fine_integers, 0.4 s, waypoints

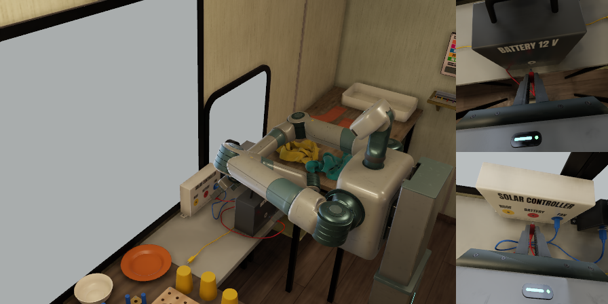R 697 -20 74, 55 0 -84, 0 -100 0, 13. L 408 -52 73, 50 2 -87, 2 -100 -1, 13. Base. Camera -282 1315 1336, 48 -70 -53, -81 -58 3
69679,-1951,7368,30097,90,8935,1257,40843,-5182,7265,-30221,-215,-8129,1261,0,0,0

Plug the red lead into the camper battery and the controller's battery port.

69709,-1871,7119,30159,299,8995,0,41031,-5325,7075,-30337,8,-8158,0,12,9,2
